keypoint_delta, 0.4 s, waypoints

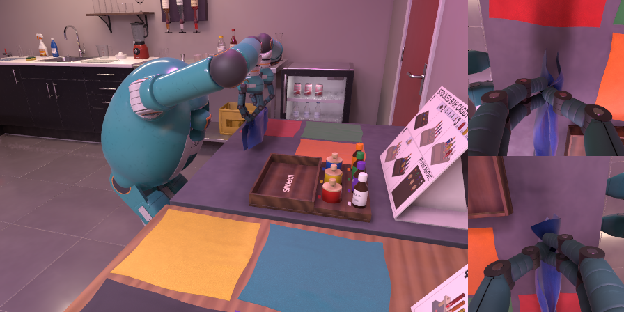R 51 325 1138, -1 100 1, -95 -1 32, 0, tips 0 -4 145, 12 4 147, -12 1 145. L 104 326 1312, -1 100 1, 95 1 -32, 0, tips 0 4 142, 12 -6 145, -12 -7 146. Base. Camera 485, -1 38 92, 100 2 0

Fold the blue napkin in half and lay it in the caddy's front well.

R485502440499500498499500498t500529480i500475486m500481488 L486501443500500497500500497t500486492i500512495m500514494 B500500500
